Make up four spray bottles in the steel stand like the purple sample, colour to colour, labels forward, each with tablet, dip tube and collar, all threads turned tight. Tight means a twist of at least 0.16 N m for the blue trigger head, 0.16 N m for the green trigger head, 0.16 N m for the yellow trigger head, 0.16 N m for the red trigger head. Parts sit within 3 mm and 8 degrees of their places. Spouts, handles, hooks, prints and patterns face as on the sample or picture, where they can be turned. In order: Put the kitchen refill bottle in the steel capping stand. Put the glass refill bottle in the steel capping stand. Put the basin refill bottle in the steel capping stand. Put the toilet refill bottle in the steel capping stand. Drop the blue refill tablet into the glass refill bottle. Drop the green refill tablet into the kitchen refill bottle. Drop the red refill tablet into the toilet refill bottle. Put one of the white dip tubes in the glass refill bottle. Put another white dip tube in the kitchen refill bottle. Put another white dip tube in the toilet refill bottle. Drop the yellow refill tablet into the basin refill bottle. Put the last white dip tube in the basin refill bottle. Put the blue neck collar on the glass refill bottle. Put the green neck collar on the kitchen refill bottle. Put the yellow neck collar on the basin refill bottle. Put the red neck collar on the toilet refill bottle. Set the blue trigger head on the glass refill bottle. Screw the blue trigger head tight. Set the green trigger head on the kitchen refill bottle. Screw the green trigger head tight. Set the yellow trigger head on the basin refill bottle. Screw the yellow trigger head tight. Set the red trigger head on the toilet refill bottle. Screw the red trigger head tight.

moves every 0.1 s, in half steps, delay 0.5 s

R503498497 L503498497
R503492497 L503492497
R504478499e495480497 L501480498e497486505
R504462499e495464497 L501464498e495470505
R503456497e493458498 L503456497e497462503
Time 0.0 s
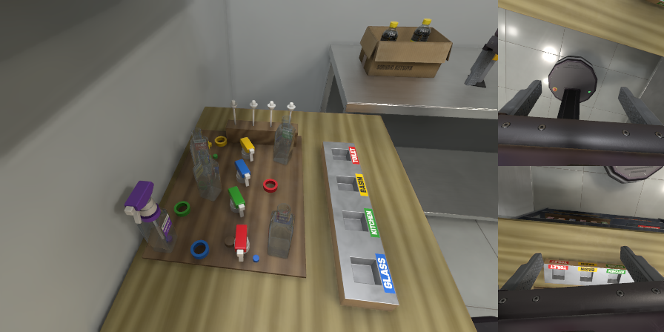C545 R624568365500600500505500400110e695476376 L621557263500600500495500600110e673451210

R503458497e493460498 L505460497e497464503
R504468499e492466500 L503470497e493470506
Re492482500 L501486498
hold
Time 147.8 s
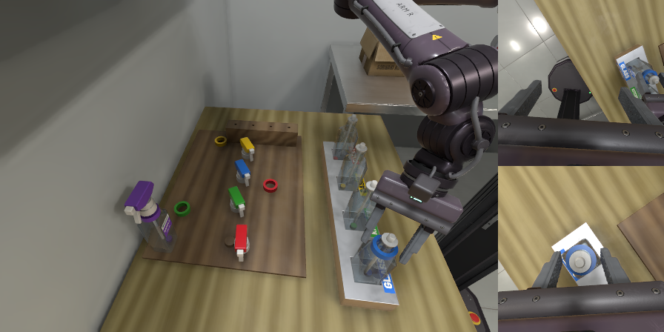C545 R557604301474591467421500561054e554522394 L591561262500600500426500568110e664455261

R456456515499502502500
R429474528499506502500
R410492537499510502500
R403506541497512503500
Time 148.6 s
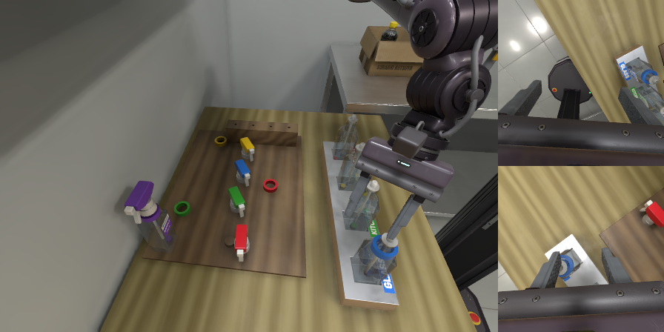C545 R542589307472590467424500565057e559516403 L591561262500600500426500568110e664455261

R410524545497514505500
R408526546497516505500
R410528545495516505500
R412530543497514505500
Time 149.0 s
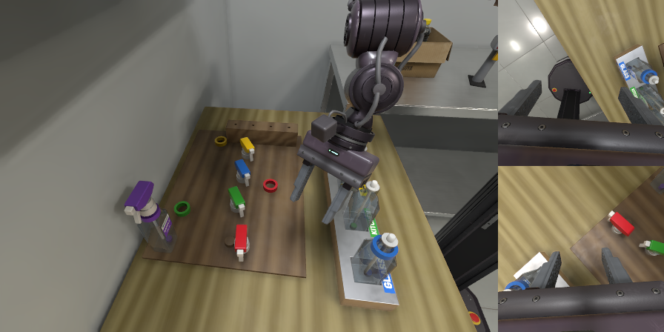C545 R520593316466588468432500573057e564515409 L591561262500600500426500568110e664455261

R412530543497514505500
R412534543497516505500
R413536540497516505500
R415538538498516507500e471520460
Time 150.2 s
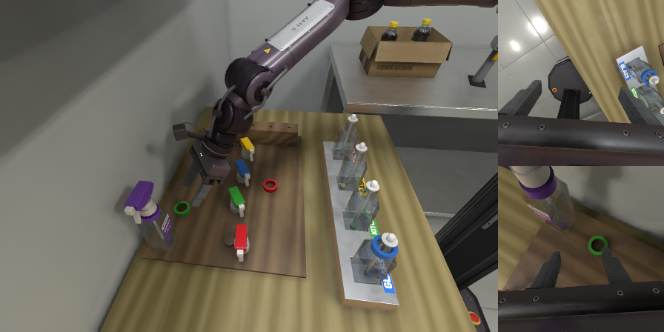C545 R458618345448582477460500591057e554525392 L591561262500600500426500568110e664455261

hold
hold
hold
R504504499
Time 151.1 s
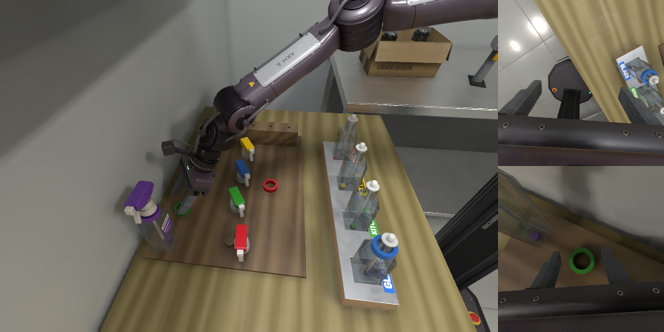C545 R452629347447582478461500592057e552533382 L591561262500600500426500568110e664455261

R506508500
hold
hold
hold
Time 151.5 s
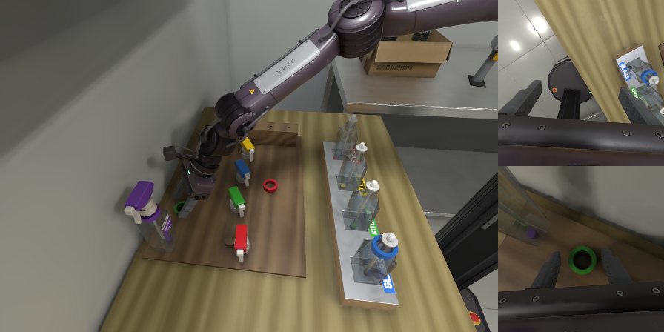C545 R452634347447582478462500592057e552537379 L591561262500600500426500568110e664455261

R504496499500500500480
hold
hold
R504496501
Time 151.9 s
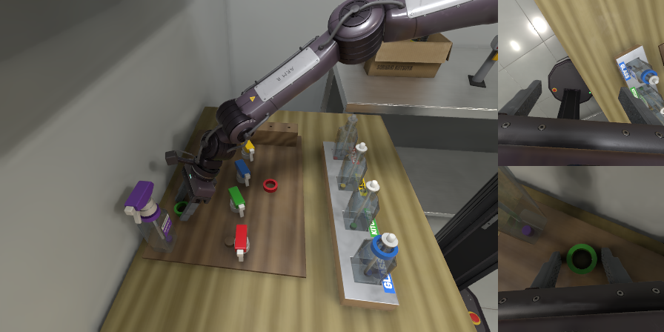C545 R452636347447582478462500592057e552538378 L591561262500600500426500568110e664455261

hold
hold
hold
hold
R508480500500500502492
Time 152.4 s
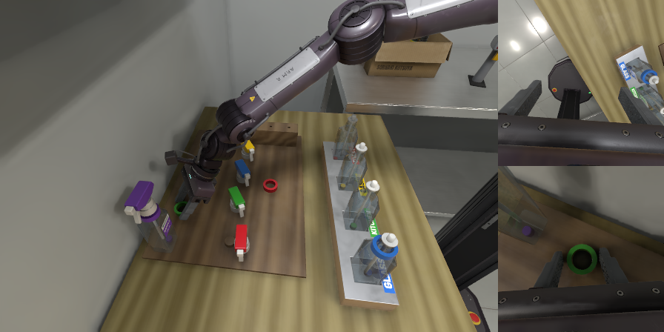C545 R452636347447582478462500592041e552538378 L591561262500600500426500568110e664455261

R514464499500498502500
R538450497500494500500
R565440490500488500500
R583438485500476500500
R592442481500468498500
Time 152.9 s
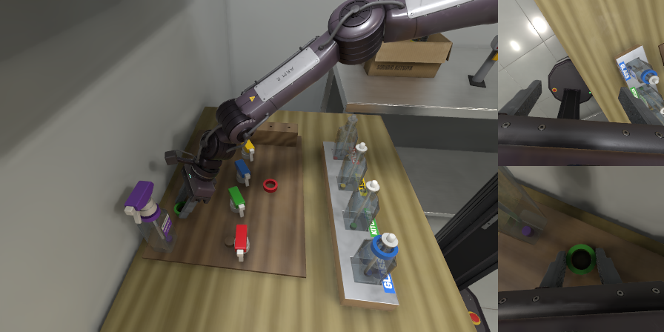C545 R452635347447582478462500592041e552536379 L590562262500600500426500568110e664455261

R594446478500464498500
R595448476500460500500
R596450478500460500500
R596452480500462498500
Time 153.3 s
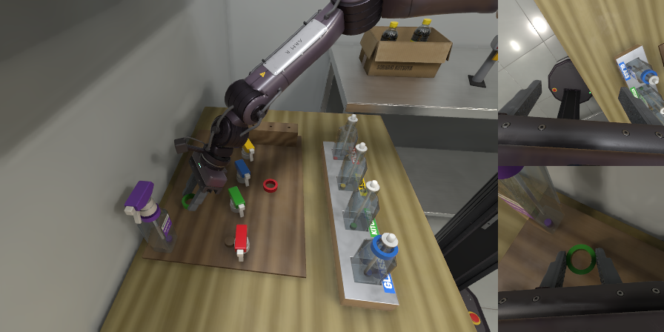C545 R464623345449582473453499588041e556525396 L591561262500600500426500568110e664455261

R596452480500462498500
R598454479498460499500
R598456479498460499500e535482530
R598458481500462500500
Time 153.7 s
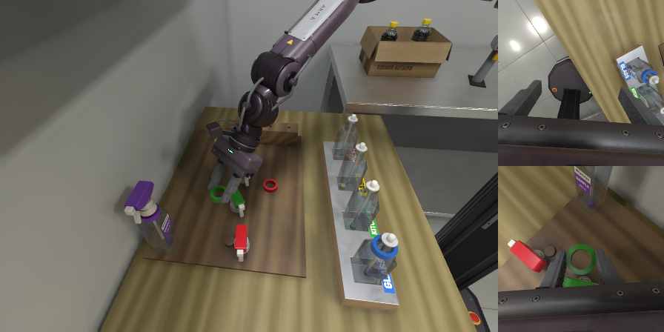C545 R485612340458582460430499571041e564516409 L591561262501600500426500568110e664455261

R601458483500462500500
R601462485500460498500
R601464485500460498500
R602466489500462500500
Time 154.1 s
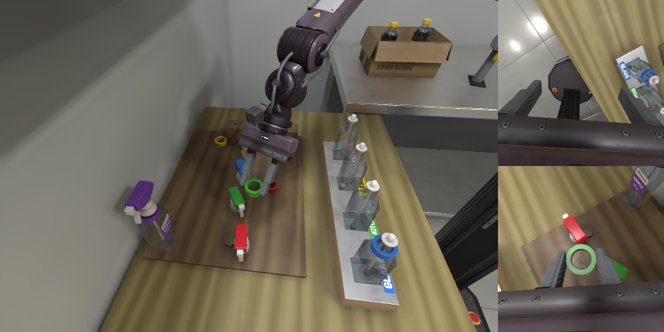C545 R508600335474582448411500545041e573509418 L591561262500600500426500568110e664455261

R605468492500462500500e530488513
R606472494500462498500e528490514
R606480496500470498500e530486513
R601488499500478500500e534484514
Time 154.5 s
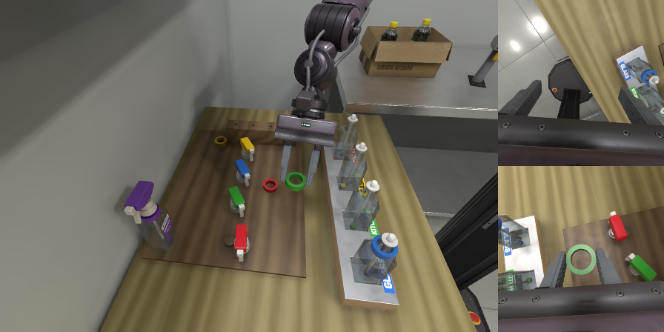C545 R527593332488582444402500520041e582504423 L591561262500600500426500568110e664455261

R577504501500486500500
R548520500
R523528500
R509528502500498500500
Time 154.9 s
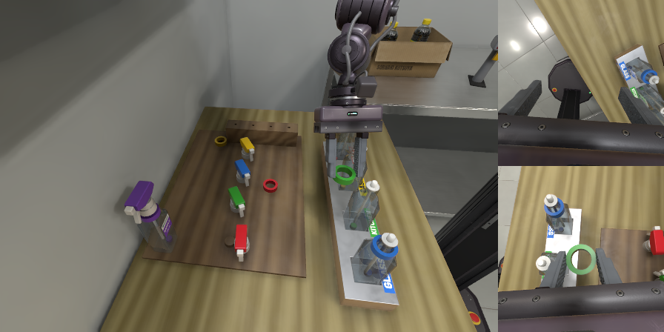C545 R550587330503582443400500494041e590500427 L591561262500600500426500568110e664455261

R500518502
R502504500500500500500
hold
hold
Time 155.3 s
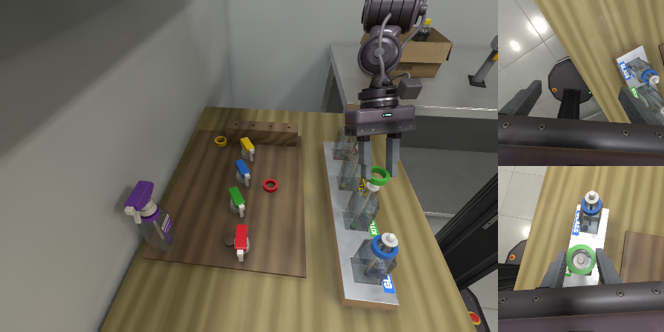C545 R562591330507582443401500487041e592499428 L591561262500600500426500568110e664455261

R504500499
R502504500
R502508500
R502512500
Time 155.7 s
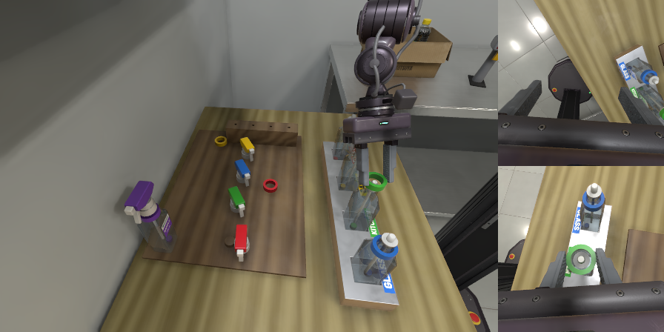C545 R562593331508582443401500487041e591499427 L591561262501600500426500568110e664455261

R504518501
R504526501
R504530501
R502528500
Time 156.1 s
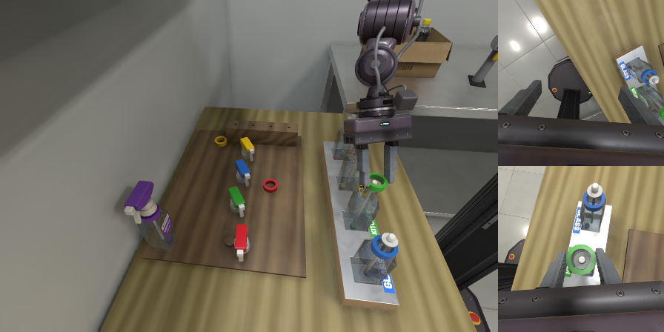C545 R562595330508582443401500487041e590499427 L591561262500600500426500568110e664455261

R502520500
R502510501
hold
hold
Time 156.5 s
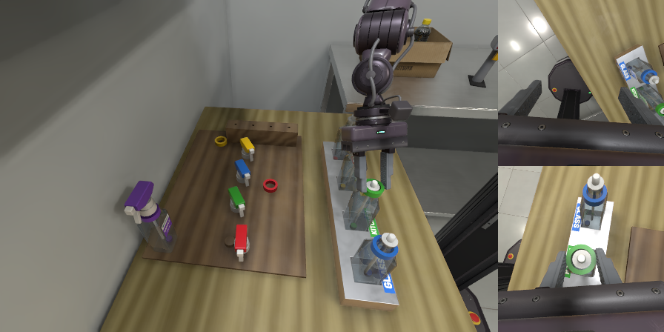C545 R562600330508582443401500487041e587500425 L591561262500600500426500568110e664455261

R504498499
hold
hold
hold
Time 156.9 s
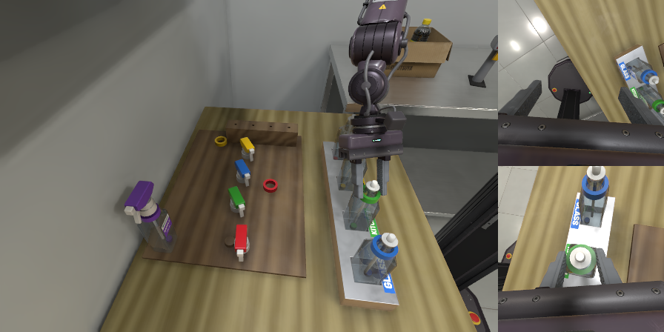C545 R562604331508582443401500487041e585501424 L591561262500600500426500568110e664455261

R502500500
hold
hold
R502500501500500500513
hold
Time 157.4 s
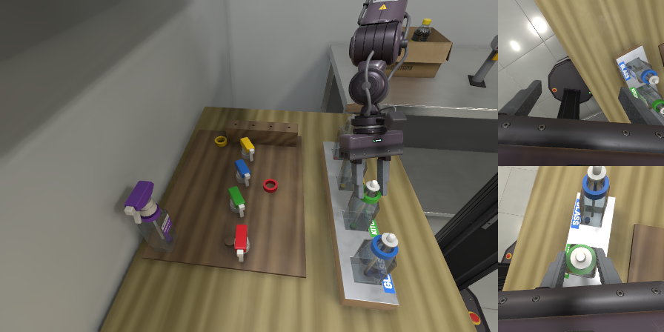C545 R562604330508582443401500487041e585501424 L591561262500600500426500568110e664455261

hold
hold
R502498500
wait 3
R504484499500500500503
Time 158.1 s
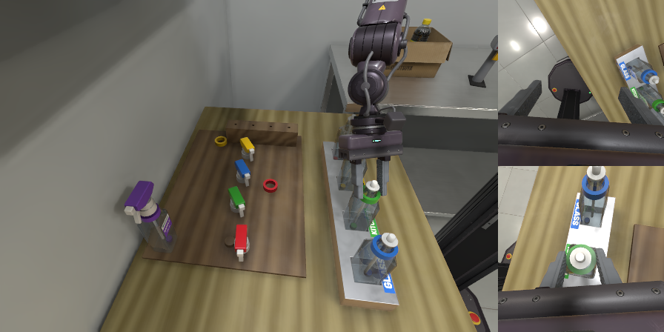C545 R562604330508582443401500487052e585501424 L591561262500600500426500568110e664455261

R502466501
R502454501e523494511
R502448501e529494515
R487450514500502502500
R470460530500504500500
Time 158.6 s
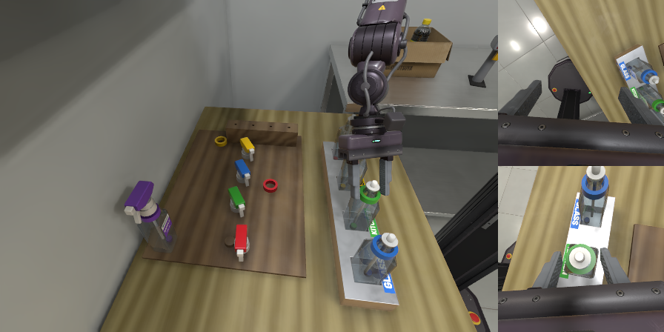C545 R562603330508582443401500487054e585501425 L591561262500600500426500568110e664455261

R449478550502512500500
R432494567502520500500
R426506574504528501500e518498506
R428514574504532501500e512504505
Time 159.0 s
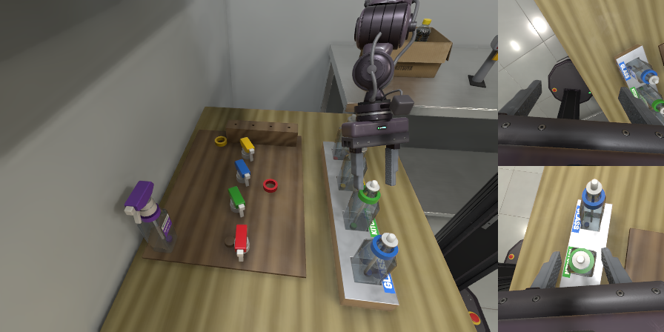C545 R561593331507582443401500487057e592499428 L591561262500600500426500568110e664455261

R430518573504534501500e505504503
R430520573504534501500e498506500
R430520573506534499500e492508500
R431522571506536499500e485510498
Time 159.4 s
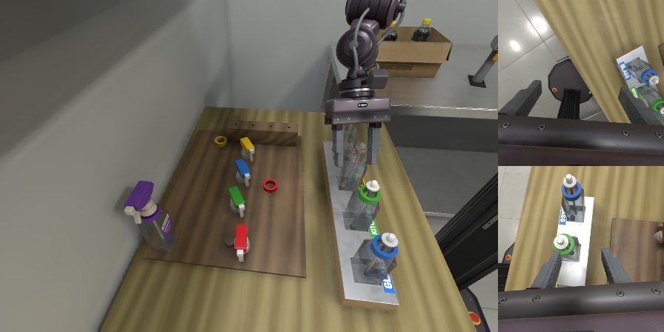C545 R548590343501583444400500499057e598496429 L591561262500600500426500568110e664455261

R429524571504536499500e481514497
R430526573504534499500e476518496
R432526573506534499500
R432526573506534499500
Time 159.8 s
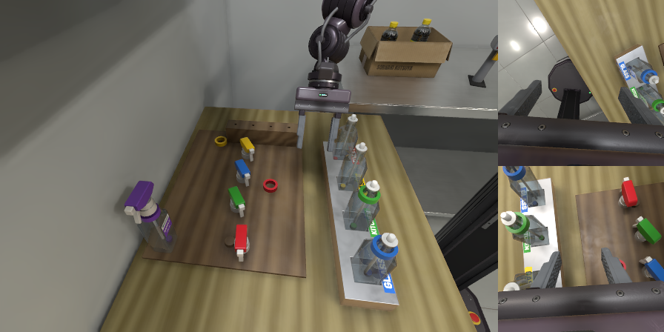C545 R532594360487585448403500525057e598497429 L591561262500600500426500568110e664455261

R434528572504534499500
R431528571504534499500
R431530569504534499500e456532482
R431532569503536497500e453534479
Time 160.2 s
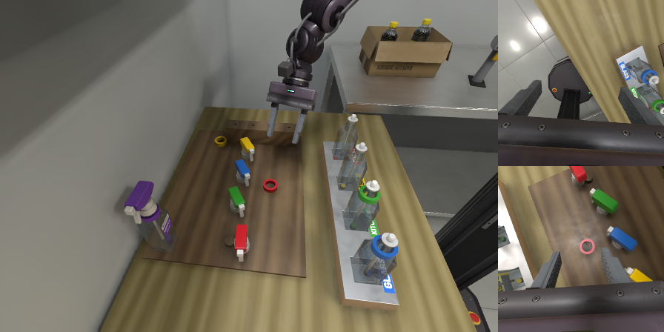C545 R515600376475586456413501550057e594500429 L591561262500600500426500568110e664455261

R431532569503536497500e448532472
R432536567503534497500
R434542564503532497500
R437546561503526497500
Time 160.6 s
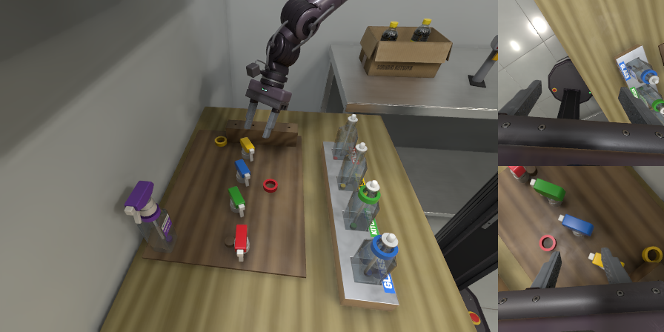C545 R499607393467588466429500571057e586505426 L591561262500600500426500568110e664455261

R448548548502518500500
R463546532502510501500
R484538517
R499528504
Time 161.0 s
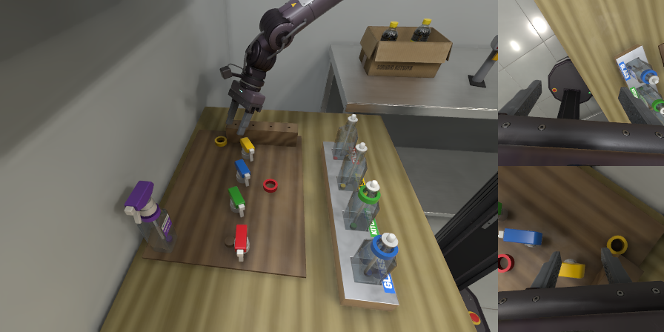C545 R483616408462590478451501587057e573512418 L591561262500600500426500568110e664455261

R506514500
hold
hold
hold
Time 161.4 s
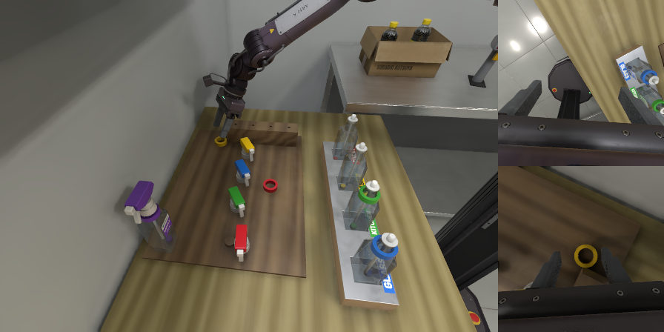C545 R472627418461591484461500592057e562521406 L590562262500600500426500568110e664455261

hold
hold
R505494497
hold
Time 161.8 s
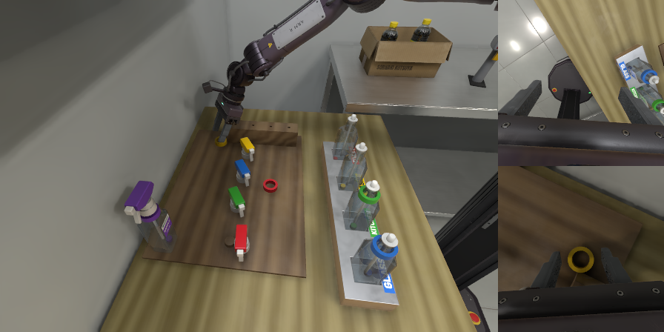C545 R472630418461590484461500592057e561523404 L591561262500600500426500568110e664455261

R506494499
R506494499
hold
hold
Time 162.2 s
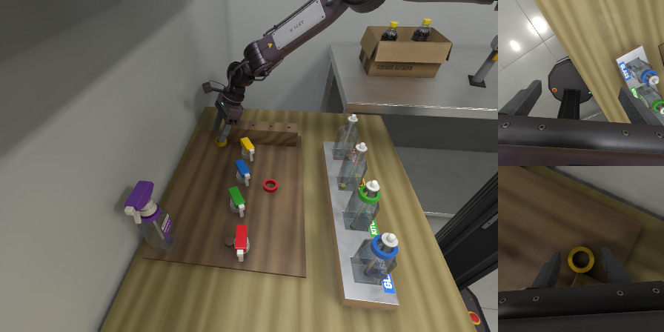C545 R472630418461590484461500592057e561522404 L591561262500600500426500568110e664455261

R504502501
R504510501
R506516499
R506518499
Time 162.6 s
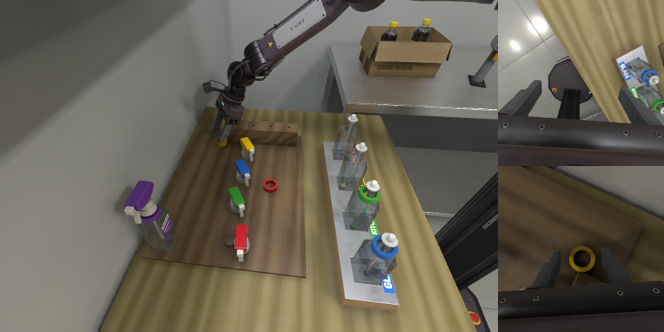C545 R472630418461590484461500592057e561522405 L591561262500600500426500568110e664455261

R506518499
R506514499
R505506497
R504500499500502500500
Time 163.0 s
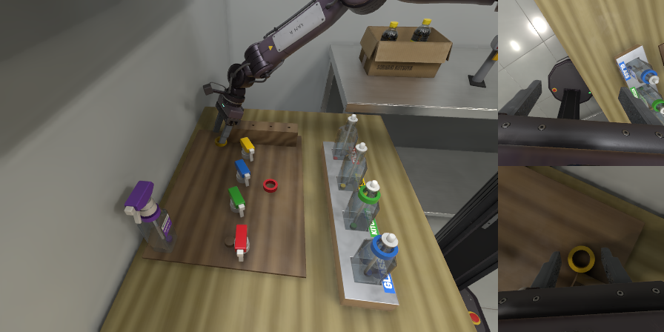C545 R472633418461590484461500592057e560525403 L591561262500600500426500568110e664455261

R504496499
hold
R506494499500500500480
hold
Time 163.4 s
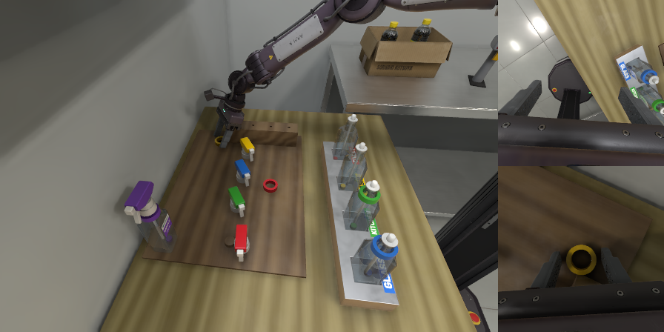C545 R472636418461591484461500592057e560529401 L591561262500600500426500568110e664455261

hold
R504496499
hold
hold
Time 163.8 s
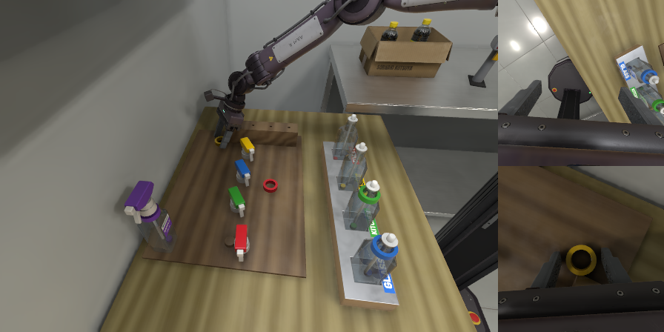C545 R472636418461591484462500593057e560529401 L591561262500600500426500568110e664455261

hold
hold
R505482495500500500492
R506468490
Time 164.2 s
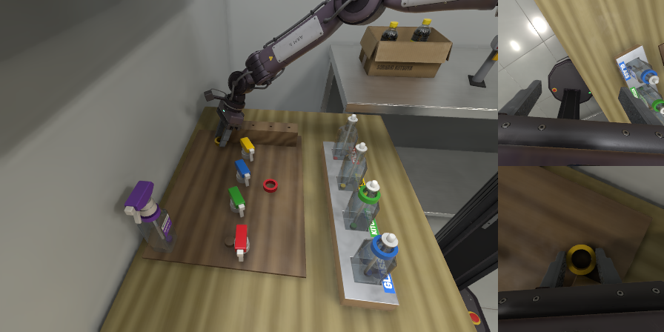C545 R472636418461591484462500593040e560529401 L591561262500600500426500568110e664455261

R510452473500496500500
R520440450500490500500
R532434432500482500500
R540430428500472500500e540468544 Le492506502
R546432431500468498500
R556436434500466498500
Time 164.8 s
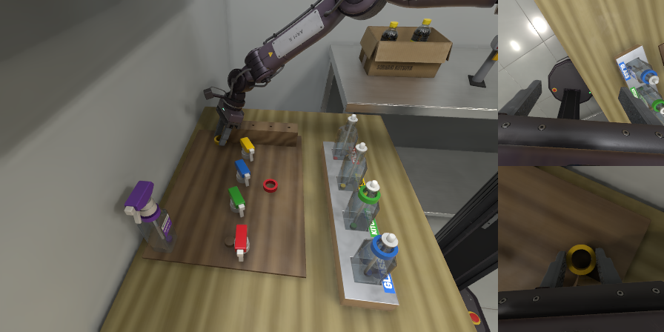C545 R472632417461591484462500592040e561522405 L590562262501600500426500568110e664455261

R561440437498464500500
R569444446500464500500
R578446451500464500500e544478528
R584448456500464498500
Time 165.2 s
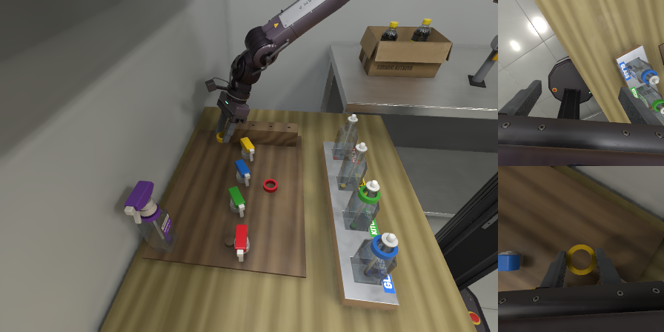C545 R479618402464591478447499585040e571513416 L591561262501600500426500568110e664455261

R587452460498464499500
R590458465500466498500
R593460468500466498500
R595464470500464498500e545476513
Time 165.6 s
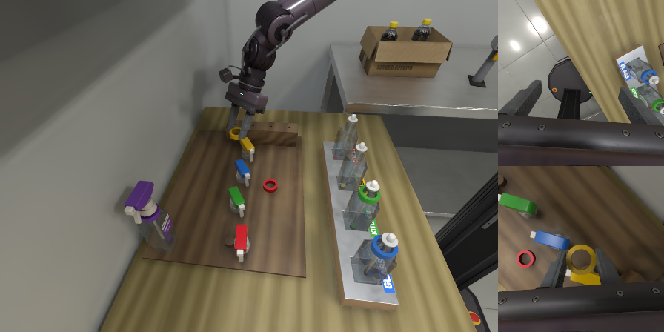C545 R493605389471591469426499567040e582507424 L591561262501600500426500568110e664455261

R598466471498464500500e549482513
R598470473498466499500
R600474473500466498500
R600478473500464498500
